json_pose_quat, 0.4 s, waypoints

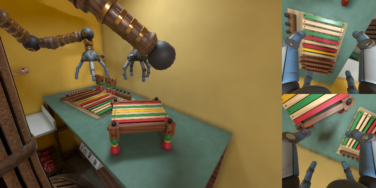R 571 -362 283, 0 -1 -100, 68 73 -1, 155, tips 0 -90 179, 84 0 179, 0 84 179, -84 0 179. L 525 -33 261, -1 -4 -100, -77 -64 3, 195, tips 0 110 179, 110 0 179, 0 -110 179, -110 0 179. Base. Camera -312 -667 517, 89 27 -37, 31 -95 3
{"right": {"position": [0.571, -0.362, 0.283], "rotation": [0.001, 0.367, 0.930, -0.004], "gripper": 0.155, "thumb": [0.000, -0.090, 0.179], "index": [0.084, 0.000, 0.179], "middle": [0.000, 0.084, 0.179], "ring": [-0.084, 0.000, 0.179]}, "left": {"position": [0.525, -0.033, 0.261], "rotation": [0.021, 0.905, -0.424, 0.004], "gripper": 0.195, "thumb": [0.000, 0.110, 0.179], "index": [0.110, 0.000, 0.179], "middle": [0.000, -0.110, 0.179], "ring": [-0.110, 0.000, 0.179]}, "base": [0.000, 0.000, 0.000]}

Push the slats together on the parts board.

{"right": {"position": [0.552, -0.310, 0.254], "rotation": [0.000, 0.436, 0.900, 0.002], "gripper": 0.125, "thumb": [0.000, -0.076, 0.179], "index": [0.066, 0.000, 0.179], "middle": [0.000, 0.066, 0.179], "ring": [-0.066, 0.000, 0.179]}, "left": {"position": [0.549, -0.005, 0.248], "rotation": [0.038, 0.710, -0.703, 0.019]}}
